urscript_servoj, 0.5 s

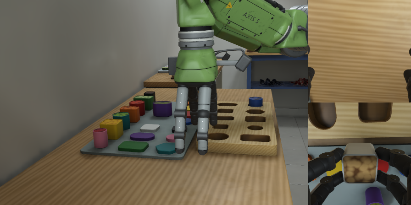R joints -17 -22 52 85 117 151 45, 414 -96 80, 1 0 -100, 0 100 0, 39, tips 19 -27 146, 18 28 146, -18 28 146, -18 -28 146. L joints 45 -29 82 61 118 150 -17, 340 459 138, 0 0 -100, 0 100 0, 126, tips 18 74 147, 18 -74 147, -18 -74 147, -18 74 147. Torso joints 786. Base. Camera 244 1045 342, 28 -93 -24, -96 -27 -5
servoj([-0.2974, -0.3834, 0.9047, 1.4757, 2.0506, 2.6268, 0.7792]) # right
rq_move(177) # right
set_thumb([0.019, -0.027, 0.146]) # right
set_index([0.018, 0.028, 0.146]) # right
set_middle([-0.018, 0.028, 0.146]) # right
set_ring([-0.018, -0.028, 0.146]) # right
servoj([0.7877, -0.5097, 1.4264, 1.0626, 2.0658, 2.6114, -0.2918]) # left
rq_move(0) # left
set_thumb([0.018, 0.074, 0.147]) # left
set_index([0.018, -0.074, 0.147]) # left
set_middle([-0.018, -0.074, 0.147]) # left
set_ring([-0.018, 0.074, 0.147]) # left
set_torso([0.786])
set_base([0.000, 0.000, 0.0000])

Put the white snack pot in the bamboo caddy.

servoj([-0.4589, -0.5854, 0.9025, 1.6900, 2.0108, 2.6786, 0.8990]) # right
rq_move(207) # right
set_thumb([0.018, -0.014, 0.142]) # right
set_index([0.018, 0.008, 0.140]) # right
set_middle([-0.018, 0.008, 0.140]) # right
set_ring([-0.018, -0.009, 0.140]) # right
servoj([0.7861, -0.5068, 1.4237, 1.0619, 2.0665, 2.6101, -0.2893]) # left
set_base([0.000, 0.000, -0.0001])
